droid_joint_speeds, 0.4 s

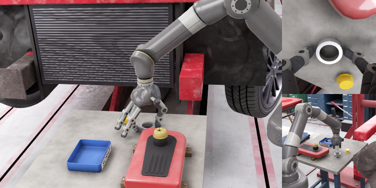R joints -33 37 -14 93 -5 60 -58, 603 230 25, 0 0 -100, 54 84 0, 66, tips 0 -46 176, 30 111 168, 0 44 178, -30 114 166. Torso joints 698. Camera -127 1284 761, 53 -74 -43, -83 -56 -5

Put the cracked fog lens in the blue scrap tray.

[-0.02, -0.07, -0.01, -0.01, -0.05, 0.09, 0.01, 0.55, 0.000, 0.000, 0.000, 0.000, 0.019, -0.014, 0.000, 0.000, 0.000, 0.000, 0.019, -0.014, 0.000]
